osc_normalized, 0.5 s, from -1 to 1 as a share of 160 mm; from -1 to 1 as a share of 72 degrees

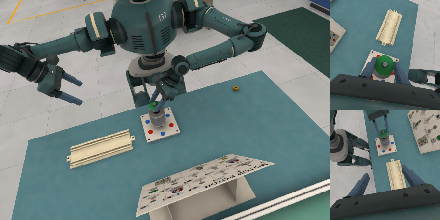R 330 -333 1154, 0 51 -86, 100 1 1, 91. L 352 -73 988, 8 -64 -76, -99 -13 0, 48. Base. Camera 863 -107 1591, -61 9 -79, 28 95 -11

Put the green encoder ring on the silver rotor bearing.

[0.000, 0.000, 0.000, 0.000, 0.000, 0.000, -0.65, -0.001, 0.001, -0.016, 0.000, 0.000, 0.000, 0.30, 0.000, 0.000, 0.000]
